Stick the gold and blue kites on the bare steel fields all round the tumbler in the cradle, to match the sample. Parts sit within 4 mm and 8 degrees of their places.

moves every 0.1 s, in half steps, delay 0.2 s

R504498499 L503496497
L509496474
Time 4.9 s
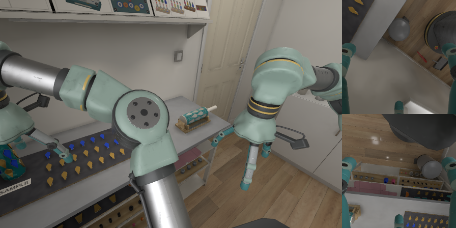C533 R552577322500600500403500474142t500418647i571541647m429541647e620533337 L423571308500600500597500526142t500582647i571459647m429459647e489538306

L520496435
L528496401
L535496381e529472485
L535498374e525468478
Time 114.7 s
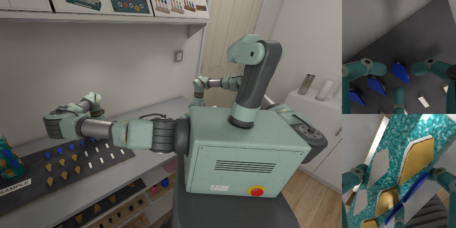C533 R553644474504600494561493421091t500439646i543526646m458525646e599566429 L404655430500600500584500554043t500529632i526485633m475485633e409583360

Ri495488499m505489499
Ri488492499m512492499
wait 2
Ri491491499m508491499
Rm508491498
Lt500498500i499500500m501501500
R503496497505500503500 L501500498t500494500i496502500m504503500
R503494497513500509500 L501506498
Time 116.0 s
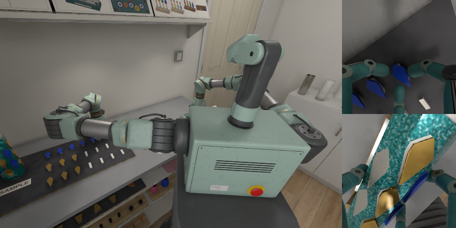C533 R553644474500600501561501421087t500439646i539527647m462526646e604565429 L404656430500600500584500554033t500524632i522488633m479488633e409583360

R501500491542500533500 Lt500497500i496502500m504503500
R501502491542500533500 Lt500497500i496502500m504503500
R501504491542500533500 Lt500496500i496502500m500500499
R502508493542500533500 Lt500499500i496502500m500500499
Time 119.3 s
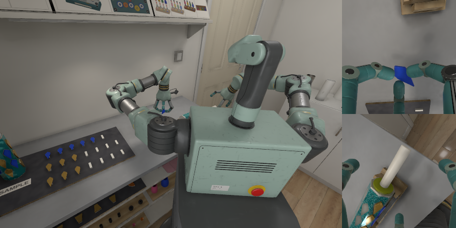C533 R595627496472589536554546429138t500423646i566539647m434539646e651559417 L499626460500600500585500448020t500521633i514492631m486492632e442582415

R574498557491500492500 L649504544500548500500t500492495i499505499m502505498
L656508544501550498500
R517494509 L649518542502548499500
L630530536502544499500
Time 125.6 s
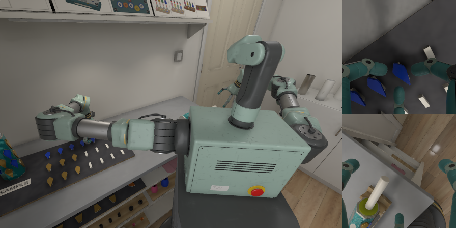C533 R611627510477593530557537426138t500423646i566539647m434539646e640565423 L393655422500600500584500554040t500528632i524487632m476486633e408579354

Li496502500m504502500
L503498497t500497500i496502500m504503500
Li496502500m504503500
Lt500497500i496502500m504503500
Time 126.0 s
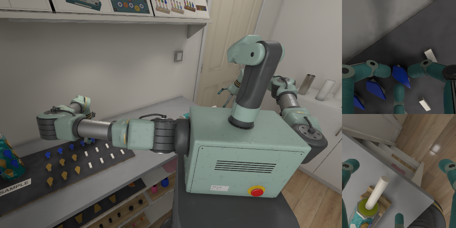C533 R611627510477593530557537426138t500423646i566539647m434539646e640565423 L393657422500600500584500554029t500523632i519489632m481489633e408580355

Lt500497501i496502501m499500500
Lt500496500i501500500m499500499
Lt500496500i501500499
Lt500500499i498502499m502501500
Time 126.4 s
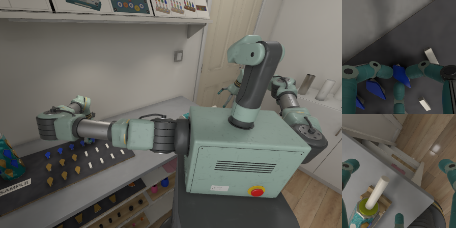C533 R611627509477593530557537426138t500423646i566539647m434539646e640565423 L393657422500600500584500554023t500520633i516490633m483490633e408580354

Lt500499499i494504498m505503498
Li493504497m506504497
Lt500498498
Lt500497498i493504496m505504497
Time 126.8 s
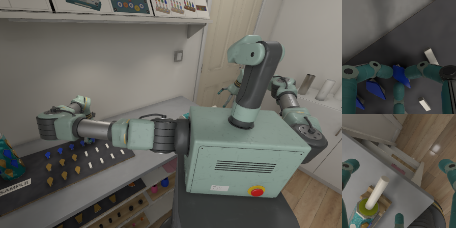C533 R611627510477593530557537426138t500423646i566539647m434539646e640565423 L393657422500600500584500554022t500519632i516490633m483490633e408580355

L504494499t500496497i493505495m505504496
L511474501500504500500t500496498
L520450504500510500500m504504497
L549426516500520500500i495505496
L582414527500530500500
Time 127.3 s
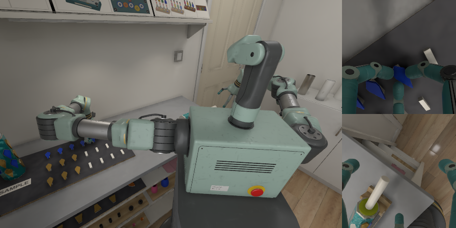C533 R611627510477593530557537426138t500423646i566539647m434539646e640565423 L394656422500600500584500553021t500520632i514490633m485490632e408579354

L615414540500538500500
L636422548500542500500i496506497m502504499
L650434553500544500500
L657444555500544500500
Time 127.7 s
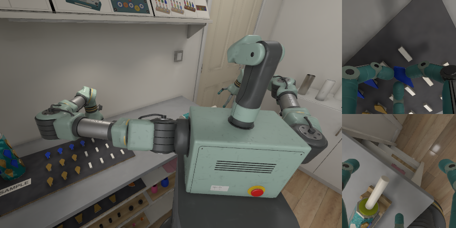C533 R611627509477593530557537426138t500423646i566539647m434539646e640565423 L404644426500600500591500541020t500520633i514491632m486491631e408579355

L659452556500544500500
L659458556500544500500
L662464557500546500500t500494496i497506497m501504499
L664468557500546500500
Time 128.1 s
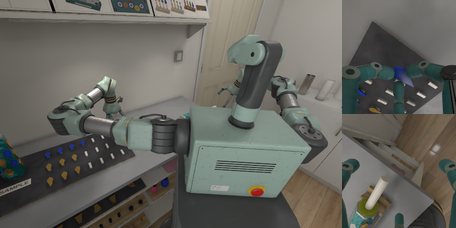C533 R611627510477593530557537426138t500423646i566539647m434539646e640565423 L429635436500600500598500517020t500520633i514491633m486491632e410582367

L664472557500546500500
L664474557500546500500
L664478557500546500500
L664480557500544500500
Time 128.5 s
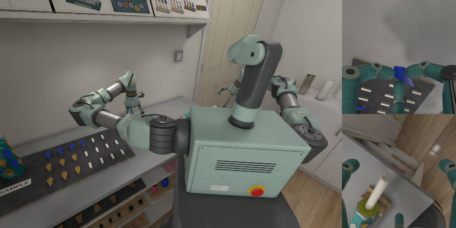C533 R611627510477593530557537426138t500423646i566539647m434539646e640565423 L455630445500600500600500492020t500521633i514491633m486492632e418585386

L666482556500544500500
L666484556502544499500
L666488556502546499500
L664490557502546499500t500493495i498506497m500504499e635492595
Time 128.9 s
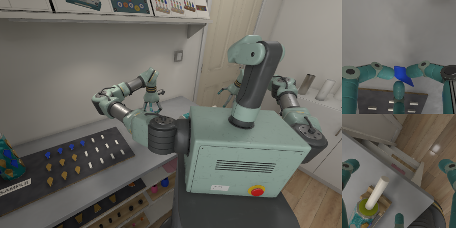C533 R611627510477593530557537426138t500423646i566539647m434539646e640565423 L481627455500600499594500467020t500521633i514491633m486492632e433584406

L664492557499546498500
L664494559501546498500
L664498559502546499500
L664502557502544499500
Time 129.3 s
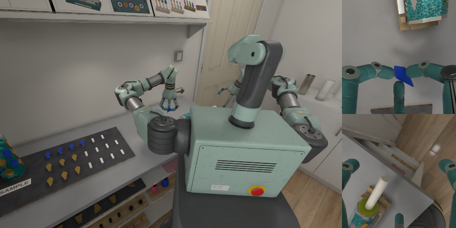C533 R611627510477593530557537426138t500423646i566539647m434539646e640565423 L507625465500600499583500444021t500521633i514492633m485492632e454582422

L664506557502544499500e676486542
L659512554502544499500e683492530
L642522549502542499500e674502514
L617530540502536499500
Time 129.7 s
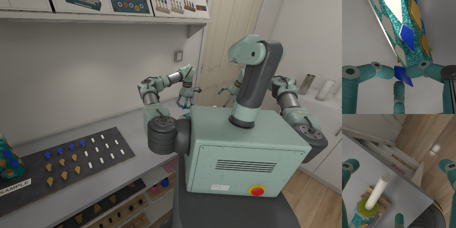C533 R611627510477593530557537426138t500423646i566539647m434539646e641565423 L534626476500600499566499425021t500521633i515492633m485492632e479578432

L574524523502524499500
L535516510
hold
L498500499
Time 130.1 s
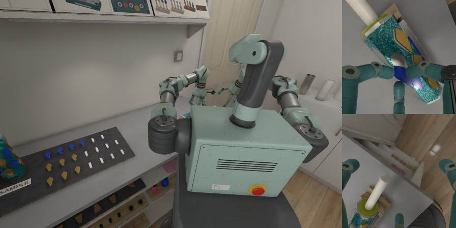C533 R612627510477593530556537426138t500423646i566539647m434539646e641564423 L555630483500600499549499413021t500521633i515492633m485492632e504578434

hold
hold
hold
hold
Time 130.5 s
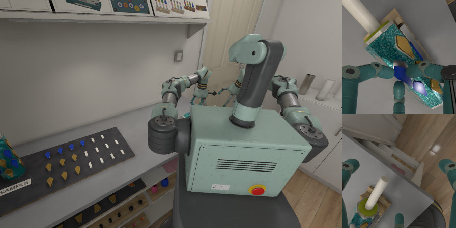C533 R612627510477593530557537426138t500423646i566539647m434539646e641564423 L556631484500600500548500412021t500521633i515492633m485492632e506578434

L495498497
hold
hold
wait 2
L496510495500498500500
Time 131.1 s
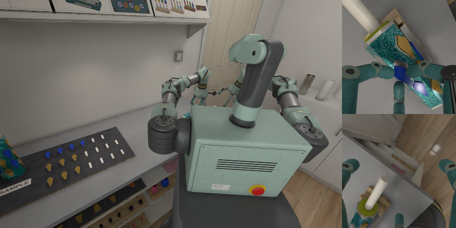C533 R612627510477593530557537426138t500423646i566539647m434539646e641564423 L556631484500600500548500412021t500521633i515492633m485492632e506578434

L496522495500496500500
L496528495
L496526495
L496518495
hold
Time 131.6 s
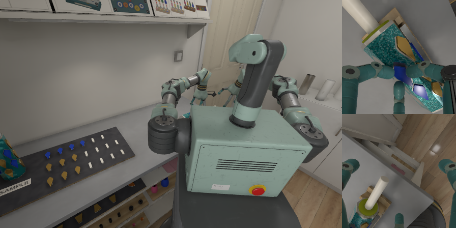C533 R612627510477593530556537426138t500423646i566539647m434539646e641564423 L556634484500600500549500413021t500521633i515492633m485492632e505580434

hold
hold
L497504497t500495497i498504498m501503498
L497502497t500498499i499501499m500501499
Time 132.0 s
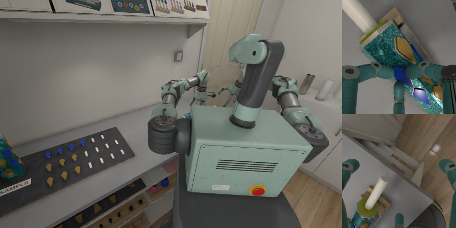C533 R612627509477593530556537426138t500423646i566539647m434539646e641564423 L556636483500600500549500413021t500520632i515491632m484491633e505581434

L497500497t500501500i501500500m499500500
L497496497t500503500i502499500m498499500
L497488497t500504500i503498500m497498500
R493496492 L494478495502498499500t500505500i504497500m496497500
R467488474497500497500 L481470485502496499500t500507501i509495500m492495500
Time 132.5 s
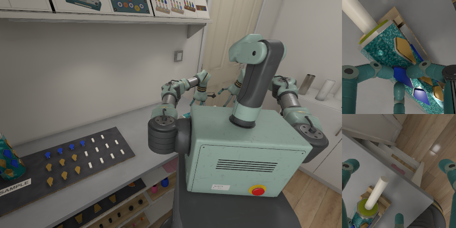C533 R612627510477593530557537426138t500423646i566539647m434539646e641565423 L556636483500600500549500413024t500522631i516491632m483491632e505582434

R434480453492500494500 L460466470500492500500
R399476435486500488500 L425468446500482500500
R376480423481500485500 L396472425499472498500e364514491
R365486420478500482500 L371480407499464498500e341526479
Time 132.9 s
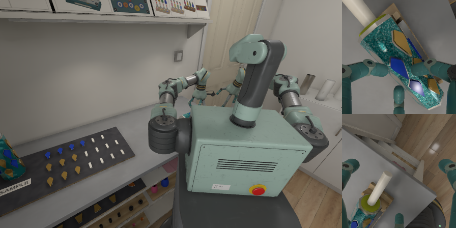C533 R606626506479594527557535426138t500423646i566539647m434539646e641562422 L552632481500600500552500414040t500529632i524486632m476486632e501580434

R360492417476500482500 L360486398499460498500e337530466
R360498419475500480500 L355490396498458501500e342528454
R360502419475500480500 L355494394498458501500
R363510421475500480500 L355498394498458501500
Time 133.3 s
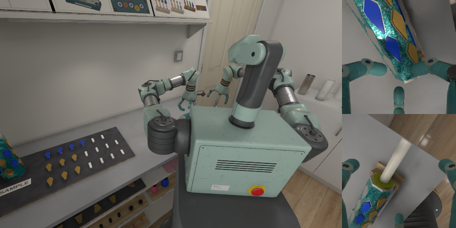C533 R585624493488598516560520422138t500423646i566539647m434539646e631555424 L533629467501600501567500426043t500530632i525486632m475485632e476583431

R365520422476500482500 L354500392498458501500
R380534430476500484500 L355502394498458501500
R400546441479500486500 L357504393496458501500e368520396
R436536461 L357506393496458501500
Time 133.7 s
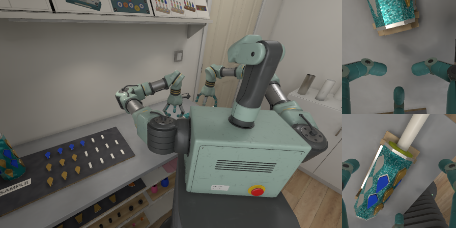C533 R563626480499600502561503421138t500423646i566539647m434539646e612552426 L509629450501600501582500443043t500530632i525486632m475485632e451586421

R468520478 L359506395498458501500
L359508395498458501500
L368508398499460502500
R503498495 L404504427499472502500
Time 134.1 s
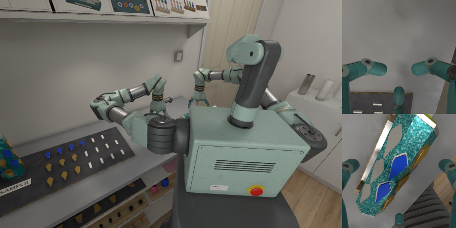C533 R552632474504600495561493421138t500423646i566539647m434539646e598556427 L485630434501600501593499464043t500530632i525486632m475485632e429589402

R501498496500500500500 L447500458
hold
hold
R504498499
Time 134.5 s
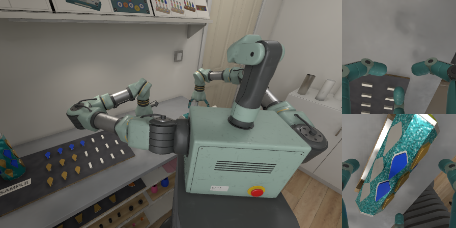C533 R552632474504600495561493421138t500423646i566539647m434539646e598556427 L471631422500600500598500478043t500530632i525486632m475485632e416587382

hold
hold
hold
R505496496 L503498497
